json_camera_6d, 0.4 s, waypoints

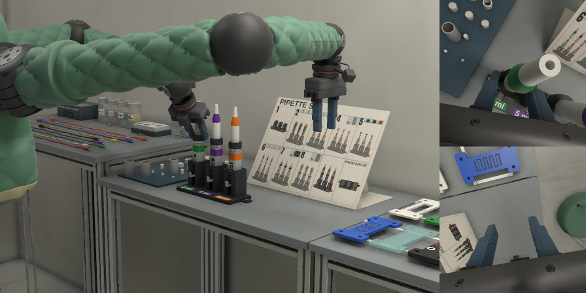R 260 -52 1805, 0 98 21, -71 15 -69, 46. L -65 -36 2223, 28 70 66, 87 10 -48, 37. Camera 591, 0 -98 -20
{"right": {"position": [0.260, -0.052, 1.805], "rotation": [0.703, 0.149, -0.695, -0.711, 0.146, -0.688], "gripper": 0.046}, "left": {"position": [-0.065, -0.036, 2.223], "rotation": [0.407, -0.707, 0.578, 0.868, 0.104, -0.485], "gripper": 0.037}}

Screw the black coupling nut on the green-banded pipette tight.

{"right": {"position": [0.259, -0.053, 1.805], "rotation": [0.703, 0.149, -0.695, -0.711, 0.146, -0.688], "gripper": 0.046}, "left": {"position": [-0.066, -0.036, 2.225], "rotation": [0.788, -0.606, 0.106, 0.278, 0.197, -0.940], "gripper": 0.031}}
